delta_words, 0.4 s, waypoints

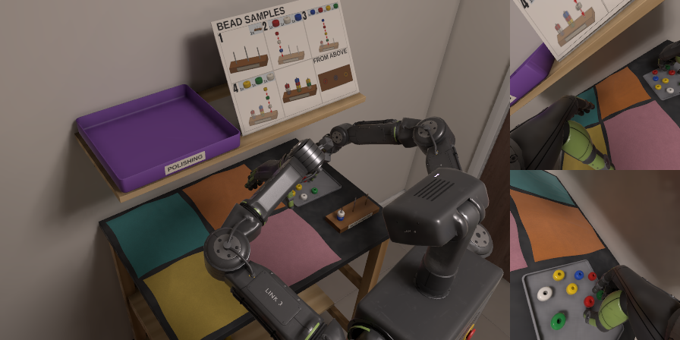R 190 1090 1253, 0 100 -1, -91 0 42, 20, tips 15 22 124, 15 71 126, 7 43 74, -10 40 66, -21 39 59. L 67 885 943, 0 100 0, 71 0 -70, 96, tips 15 12 123, 21 -106 124, 4 -106 125, -13 -107 122, -28 -104 102. Base. Camera 1119, 1 65 76, 100 -2 0

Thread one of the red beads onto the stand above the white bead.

R down 7 cw 1t500500500i499500500m500500500r500500499l500500499 L near 1 tipaway 0
